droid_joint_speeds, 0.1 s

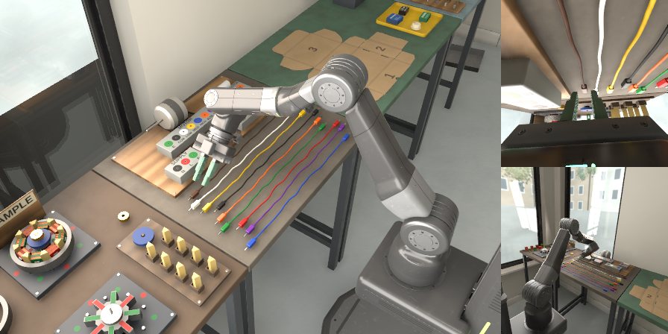R joints -8 46 62 47 72 83, 647 196 859, 0 70 -71, -100 0 0, 23. Torso joints 305. Base. Camera -48 845 1839, 44 -55 -71, -80 -60 -3

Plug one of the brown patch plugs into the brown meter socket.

[-0.11, 0.09, 0.04, 0.04, -0.16, -0.03, 0.79, 0.000, 0.000, 0.000, 0.00]
